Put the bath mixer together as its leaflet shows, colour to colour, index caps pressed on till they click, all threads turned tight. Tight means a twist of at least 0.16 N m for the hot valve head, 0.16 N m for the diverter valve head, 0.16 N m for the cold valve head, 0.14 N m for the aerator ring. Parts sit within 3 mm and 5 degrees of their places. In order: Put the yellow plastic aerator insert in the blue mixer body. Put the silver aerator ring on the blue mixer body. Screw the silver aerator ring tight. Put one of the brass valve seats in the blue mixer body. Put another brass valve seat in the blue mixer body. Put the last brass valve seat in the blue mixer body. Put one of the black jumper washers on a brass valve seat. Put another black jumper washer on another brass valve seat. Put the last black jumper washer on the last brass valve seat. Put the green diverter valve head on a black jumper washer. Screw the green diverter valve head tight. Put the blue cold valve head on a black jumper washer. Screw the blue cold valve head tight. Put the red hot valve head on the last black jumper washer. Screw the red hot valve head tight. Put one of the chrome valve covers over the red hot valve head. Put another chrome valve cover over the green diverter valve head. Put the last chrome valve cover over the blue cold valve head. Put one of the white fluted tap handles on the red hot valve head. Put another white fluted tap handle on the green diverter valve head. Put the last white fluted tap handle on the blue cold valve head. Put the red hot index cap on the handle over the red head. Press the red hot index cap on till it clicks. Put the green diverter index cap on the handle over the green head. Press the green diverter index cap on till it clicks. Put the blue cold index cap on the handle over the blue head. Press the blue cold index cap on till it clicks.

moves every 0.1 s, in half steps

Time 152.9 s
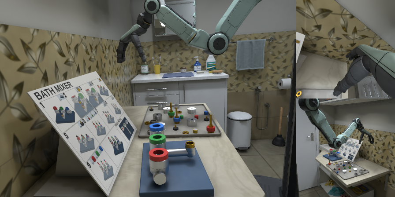C513 R479512507500600500411500545115t519487648i527625649m505626650r484626645e580501504

hold
B495500500
B483500500
B470500500
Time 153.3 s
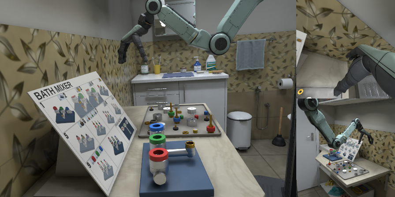C513 R482513505501600500411501545115t519487648i527625649m505626650r484626645e583501503

B462500500
B462500500
B471500499
B486500499
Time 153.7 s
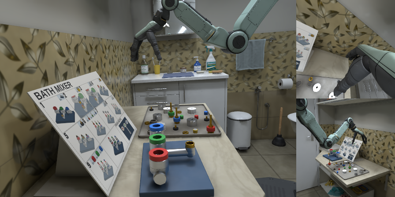C513 R498511498499600500411499545115t519487648i527625649m505626650r484626645e597501496

B498500502
B503500507
B503500512
B503500518
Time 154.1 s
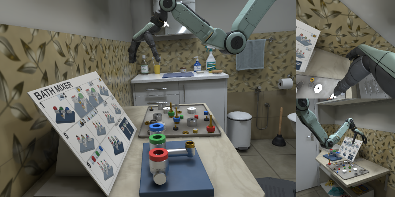C513 R495512495500600500410500543115t519487648i527625649m505626650r484626645e596501494

B503500523
R501500497 B504500528
B505500533
B506500538
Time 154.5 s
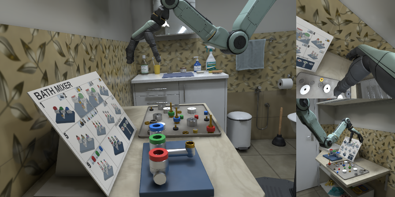C513 R494512478500600500406500535115t519487648i527625649m505626650r484626645e595501488

B507500542
R503498497 B507500546
R501498497 B508500550
B508501553
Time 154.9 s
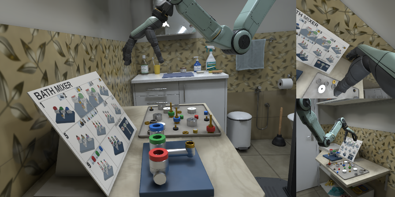C513 R495512453500600500402500521115t519487648i527625649m505626650r484626645e593501478

B509501557
B510501559
B510501562
B510501564
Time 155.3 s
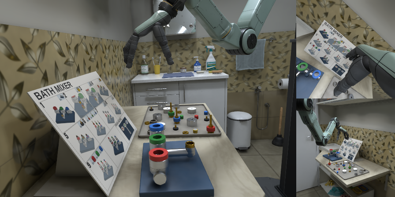C513 R501512425500600500400500504115t519487648i527625649m505626650r484626645e593501465

R502500499 B510501565
B511501567
B511501568
B511501568
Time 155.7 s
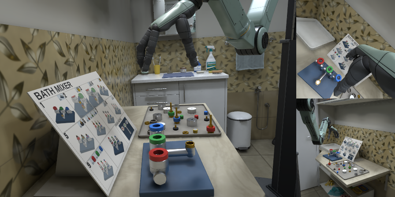C513 R516512388500600500402500481115t519487648i527625649m505626650r484626645e596501450

B511501568
B511501568
B510501567
B510501566
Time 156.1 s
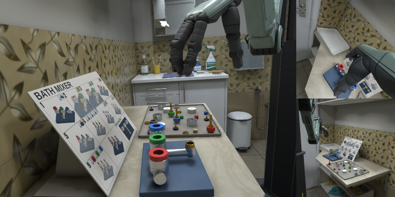C513 R537512359500600500408500461115t519487648i527625649m505626650r484626645e602501437

B510501565
B510501562
B509501559
B509501557
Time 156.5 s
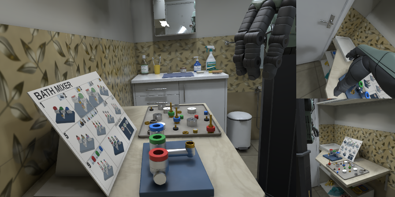C513 R561512337500600500417500444115t519487648i527625649m505626650r484626645e610501425

B509501554
B508501550
R498500501 B507501546
B506501543
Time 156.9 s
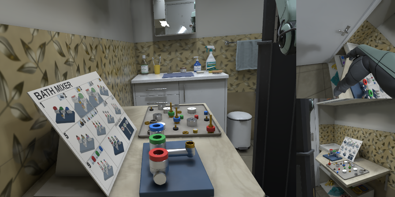C513 R583512322500600500427500432115t519487648i527625649m505626650r484626645e618501417

B506501538
B505501534
B505501529
R498500501 B504501524
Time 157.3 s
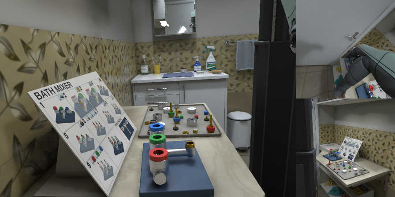C513 R598512315500600500434500425115t519487648i527625649m505626650r484626645e625501413

B503501518
R496498502 B501501513
B501501508
hold
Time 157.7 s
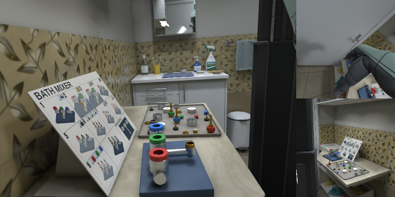C513 R603512313500600500437500423115t519487648i527625649m505626650r484626645e627501411

hold
B500500500
Rm500498500
Ri497500500m500477498r500488501
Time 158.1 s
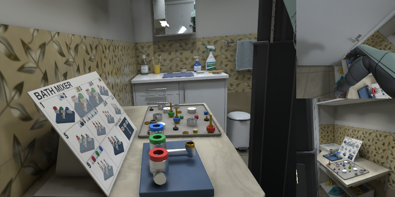C513 R603512313500600500437500422115t519487648i527625649m505623650r484626646e627501411

Ri495500500m501448482r500451492
Ri494500499m502437455r501431465
Ri495500499m502456451r503443438
Rm502482467r501475447
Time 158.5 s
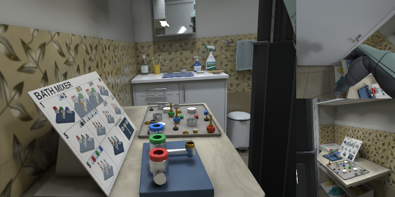C513 R603512313500600500437500422081t519487647i520620650m507554602r485549595e627501411

Rm501496487
Rm500499493r501500492
Ri500501500m500500494
R494504511500504500500t500503501i500498500
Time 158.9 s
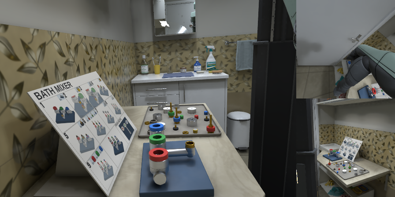C513 R603512313500600500437500423080t520487648i520620650m508553590r487548580e627501411

R486510530500510500500t500507501i500494500
R477520549500518500500t500510501i500491500
R467526566500526500500t500510500i500491499
R460532580500530500500t500510500i500491500
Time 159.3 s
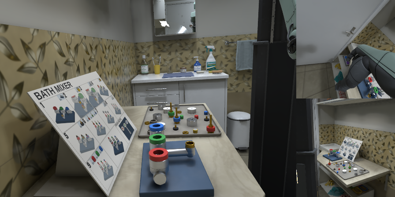C513 R597517325500600500425500434062t520499649i520608650m508553590r487548580e627506418

R459534587500530500500t500510500i500491500
R458534590502530499500t500511500i500490500
R458536590503530501500t500511500i500489500
R458536590503530501500t500511500i500489500
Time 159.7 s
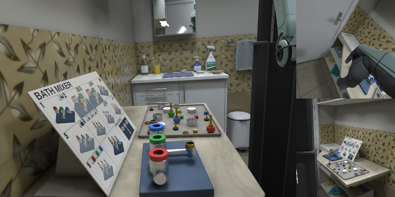C513 R588524345500600499412500453042t520513649i520595650m508553590r487548580e626513433

R458536590502530499500t500510500i500489500
R455536589503530501500t500510500i500490500
R457536588503530501500t500510500i500495500
R458536590501530502500t499510500i500495500
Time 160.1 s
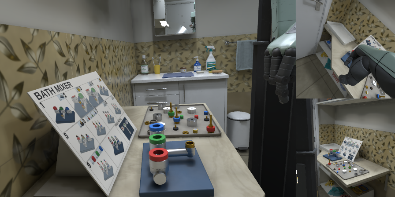C513 R578532365500600500403500474024t520526649i520585650m508552589r487548580e627518447

R458536590501530502500t500501499i500496499
R457536588502530499500t501509498i502485497m500500497r500501497
R457538588502530499500t500501500i500498500m500500501r500501500
R457536588503530501500t500502501m500500501r500500501
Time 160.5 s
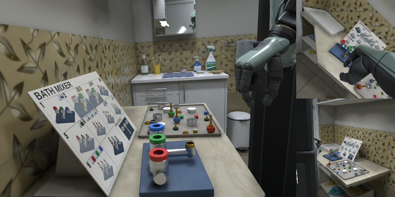C513 R568540385501600500400501497015t520531648i521577649m508552589r487549579e629520460

R458536590503530501500t500504500i500498500m500500501r500500501
R458536590501530502500t501515496i502486496m500500496r500500496
R459536587501530502500t500503500i500499500m499500500r500499500
R459538587501530502500t500495501i499508502m500500502r500499502
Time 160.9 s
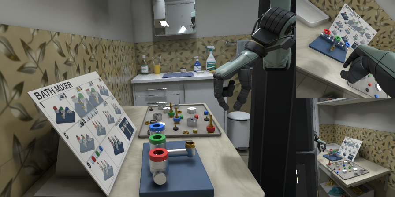C513 R559548405501600499402501520005t520538647i521573648m508552588r487548578e633521470

R457538588503530501500t499492502
R457538588503530501500
R456538586501530502500
R460538584501530502500t500499500
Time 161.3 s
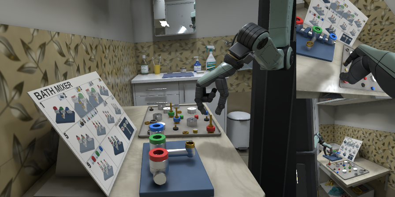C513 R549557424501600499409501542015t520532649i521580650m508552590r487548580e637521474

R461538582501530502500
R465534571503530501500
R471530556503530501500
R480526539503526501500
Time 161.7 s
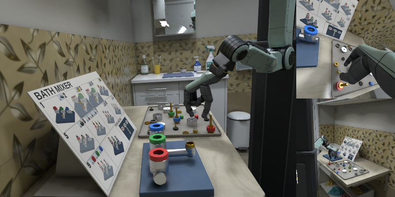C513 R542564439501600499421501562015t520532648i521580650m508552590r487548580e638521474

R487520525501518502500
R492512512501512502500
hold
hold
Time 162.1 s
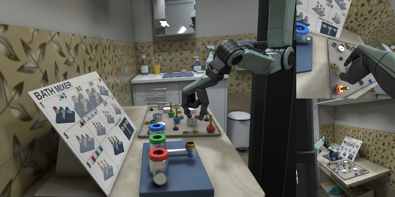C513 R541567441500600500426500567015t520532648i521580650m508552590r487548580e637521473

hold
R500502500
hold
R500500500
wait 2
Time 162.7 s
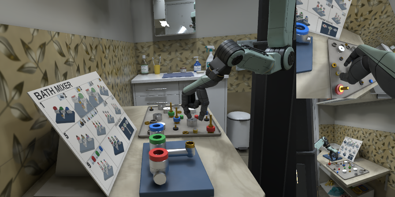C513 R541567441500600500426500567015t520532648i521580650m508552590r487548580e637521473

R500506500
R501516502
R501528502
R501536502
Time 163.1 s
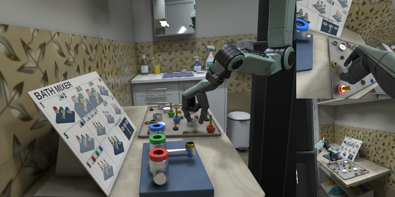C513 R541571442500600500426500567015t520532648i521580650m508552590r487548580e637521473

R500540500
R500540500
R500530500
R500514500
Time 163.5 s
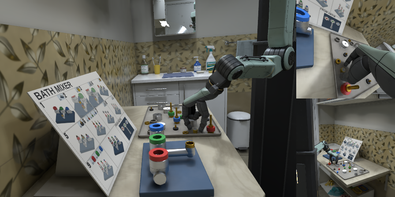C513 R541579442500600500426500567015t520532648i521580650m508552590r487548580e637521473

hold
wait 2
R500502500
R500504500
R500506500
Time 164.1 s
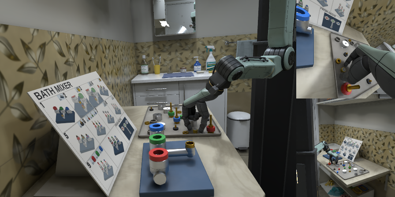C513 R541579442500600500426500567015t520532648i521580650m508552590r487548580e637521473

R500506500
R500506500
R500508500
R500500500
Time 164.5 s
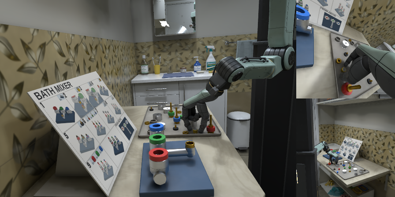C513 R541580442499600500426499567015t519532648i520580650m508552590r487548580e637521473

Ri499502500
hold
Ri500501500
hold
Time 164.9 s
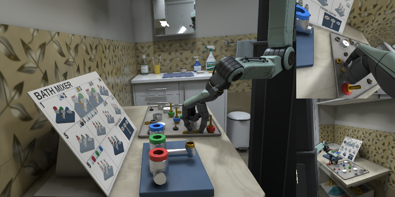C513 R541580442500600500426500567015t520532648i520580650m508552590r487548580e637521473

hold
Rt500501500
R499498498t500504500i500497500
Rt500507500i501493500
Rt500509500i501490500
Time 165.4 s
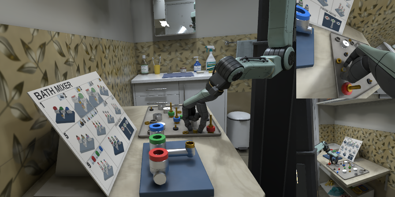C513 R541580442500600500426500567008t520537649i521576650m508552590r487548580e637521473

Rt500503499i500498499m500500499r500500499
Rt500499500i500501500
Rt500502499i500497499
Rt501506499i501492499m500500497r500501497
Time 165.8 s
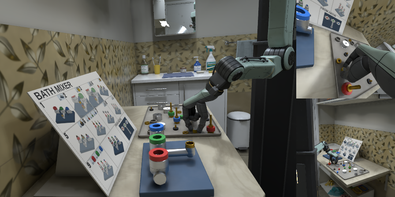C513 R541580442500600500426500567005t520539648i521573650m508552589r487548579e637521473

Rt501510498i501490498m500500496r500500496
R501502502m500500496
Ri502491497m500500496r500500497
Rt501509497m500500496r500500497
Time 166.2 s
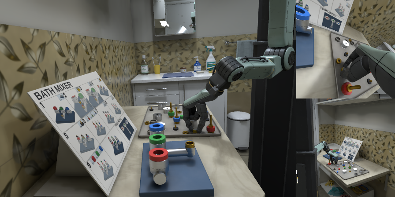C513 R541580442500600500426500567003t520539648i522571650m508553583r487548574e637521473

Rm500500496r500500497
Ri501492498m500500496r500501497
Rm500500496r500501497
R499498498
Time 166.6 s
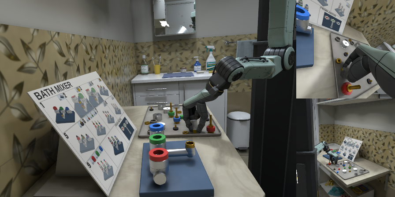C513 R541580442500600500426500567003t520540648i522572650m508553578r487549570e637521473

R498486496t501509498i501491497m500501497r500501497
R495472489499498498500
R490462465499496498500
R482458442500496500500r500502499
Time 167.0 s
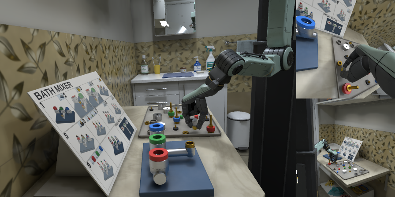C513 R539573436500600500425500566004t520540648i522571650m508554576r487550568e635521472

R477460425
R474464413502496499500
R474466407
R474470407499496498500
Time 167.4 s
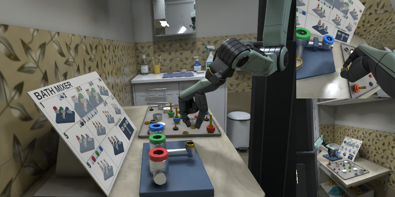C513 R534565417500600501423500564004t520540648i522571650m508554576r487552567e623520461

R472472408
R472474408498496501500
R474478409498496501500
R477482414499496498500
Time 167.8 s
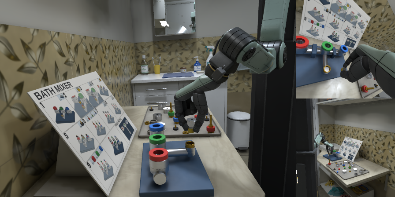C513 R528560396500600501421500562004t520540648i522571650m508554576r487552567e612515446

R478486429500496500500
R483492444498496501500
R489502463
R493506479498498501500
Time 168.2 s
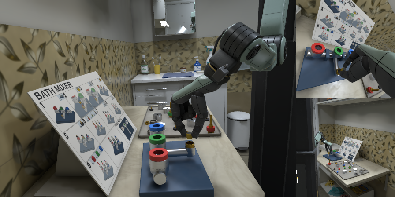C513 R525559386500600501420500560004t520540648i522571650m508554576r487552567e606511437

R498506490
hold
hold
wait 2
R500502500
